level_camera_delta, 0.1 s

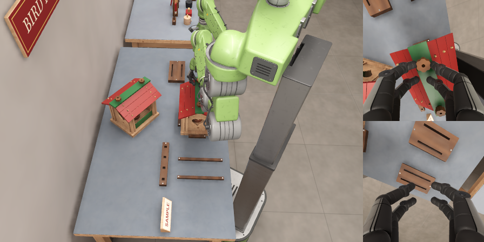R 135 1054 1408, 0 100 0, -42 0 91, 32, tips 18 -24 146, 18 24 146, -18 24 147, -18 -24 146. L 98 1023 1067, 0 100 -1, 93 -1 -37, 24, tips 19 19 147, 18 -21 147, -18 -16 146, -18 15 146. Base. Camera 1254, 1 78 62, 100 -1 0

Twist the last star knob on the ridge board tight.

R500500500500500500501t500500500i500500500m500500500r500500500 L496500502500532500481t500477490i500532485m500526486r500473485 B500500500
